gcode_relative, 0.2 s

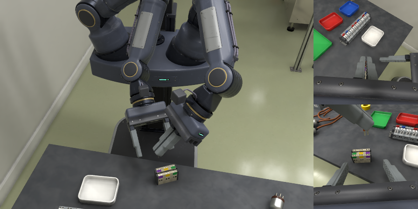R 556 68 63, 76 33 -57, 40 -92 0, 80. L 612 85 133, 35 -60 -72, -87 -50 0, 3. Camera 1098 126 734, -73 -7 -68, -10 99 0

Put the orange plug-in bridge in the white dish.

T1 G91 G1 X-21.2 Y-34.4 Z12.7 A0.2 B0.0 C2.6 S79.6
T2 G91 G1 X9.9 Y-31.6 Z-4.2 A-0.5 B-0.3 C4.4 S0.0
